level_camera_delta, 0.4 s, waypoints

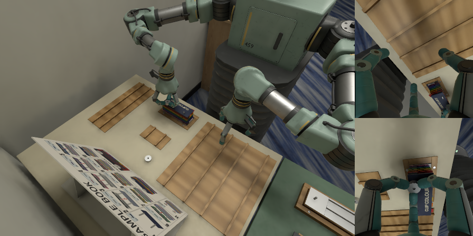R -36 647 616, 1 100 -1, 96 0 28, 20, tips 0 -19 132, 17 7 132, -15 7 132. L 205 606 441, 0 100 0, -62 0 -79, 110, tips 0 63 147, 55 -31 147, -55 -32 147. Base. Camera 708, 1 77 64, 100 -1 0

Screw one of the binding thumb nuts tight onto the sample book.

R503473479500493500510t500493500i505503500m494504500 L500500500500500500501t500500500i500500500m500500500
